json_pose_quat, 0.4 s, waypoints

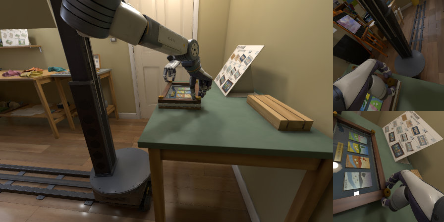R 478 -239 864, -1 -1 -100, 78 63 -1, 35, tips 15 22 124, 24 71 125, 7 72 125, -10 41 65, -22 40 58. L 382 133 865, 0 1 -100, 85 53 0, 34, tips 15 -22 124, 23 -71 126, 6 -72 125, -10 -41 64, -22 -40 58. Base. Camera 302 -887 1078, 4 92 -40, 100 -6 -3
{"right": {"position": [0.478, -0.239, 0.864], "rotation": [0.001, -0.431, -0.903, 0.004], "gripper": 0.035, "thumb": [0.015, 0.022, 0.124], "index": [0.024, 0.071, 0.125], "middle": [0.007, 0.072, 0.125], "ring": [-0.010, 0.041, 0.065], "little": [-0.022, 0.040, 0.058]}, "left": {"position": [0.382, 0.133, 0.865], "rotation": [0.004, -0.486, -0.874, -0.003], "gripper": 0.034, "thumb": [0.015, -0.022, 0.124], "index": [0.023, -0.071, 0.126], "middle": [0.006, -0.072, 0.125], "ring": [-0.010, -0.041, 0.064], "little": [-0.022, -0.040, 0.058]}, "base": [0.000, 0.000, 0.000]}

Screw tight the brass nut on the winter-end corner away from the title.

{"right": {"position": [0.480, -0.241, 0.865], "rotation": [0.003, -0.176, -0.984, 0.001], "thumb": [0.016, 0.022, 0.124], "index": [0.023, 0.072, 0.125], "ring": [-0.010, 0.040, 0.065], "little": [-0.021, 0.039, 0.060]}, "left": {"position": [0.382, 0.132, 0.865], "rotation": [0.000, -0.228, -0.974, 0.000], "middle": [0.006, -0.072, 0.126], "ring": [-0.010, -0.041, 0.066], "little": [-0.022, -0.040, 0.059]}}
